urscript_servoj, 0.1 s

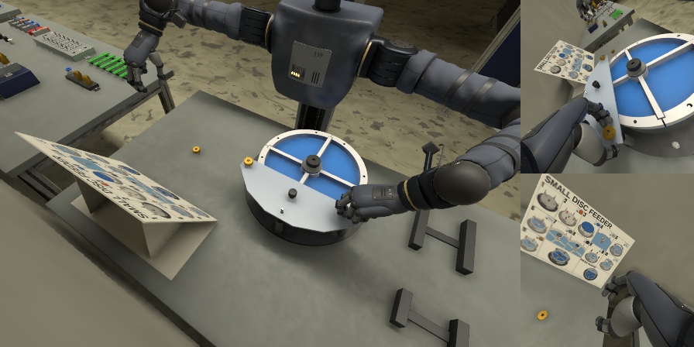R joints 114 83 -87 128 78 -88 55, 439 -351 242, 0 0 -100, 98 -20 0, 36, tips 15 21 124, 24 72 125, 6 72 125, -10 40 66, -22 39 60. L joints 96 75 -93 104 120 -68 -52, 463 301 131, -1 0 -100, -24 97 1, 36, tips 15 -21 124, 24 -72 125, 6 -72 126, -10 -40 64, -21 -39 58. Torso joints 604. Base. Camera 815 230 641, -52 -30 -80, -51 86 1
servoj([1.9871, 1.4445, -1.5173, 2.2263, 1.3678, -1.5404, 0.9549]) # right
rq_move(160) # right
set_thumb([0.015, 0.021, 0.124]) # right
set_index([0.024, 0.072, 0.125]) # right
set_middle([0.006, 0.072, 0.125]) # right
set_ring([-0.010, 0.040, 0.066]) # right
set_little([-0.022, 0.039, 0.060]) # right
servoj([1.6748, 1.3116, -1.6265, 1.8191, 2.1024, -1.1864, -0.9068]) # left
rq_move(160) # left
set_thumb([0.015, -0.021, 0.124]) # left
set_index([0.024, -0.072, 0.125]) # left
set_middle([0.006, -0.072, 0.126]) # left
set_ring([-0.010, -0.040, 0.064]) # left
set_little([-0.021, -0.039, 0.058]) # left
set_torso([0.604])
set_base([0.000, 0.000, 0.0000])

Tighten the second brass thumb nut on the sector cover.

servoj([1.9867, 1.4448, -1.5175, 2.2256, 1.3671, -1.5398, 0.9540]) # right
set_ring([-0.010, 0.040, 0.065]) # right
set_little([-0.021, 0.039, 0.060]) # right
servoj([1.6893, 1.4121, -1.6311, 2.0018, 1.8341, -1.0019, -0.3701]) # left
set_thumb([0.016, -0.022, 0.124]) # left
set_ring([-0.010, -0.040, 0.066]) # left
set_little([-0.021, -0.039, 0.059]) # left
set_base([0.000, 0.000, 0.0002])
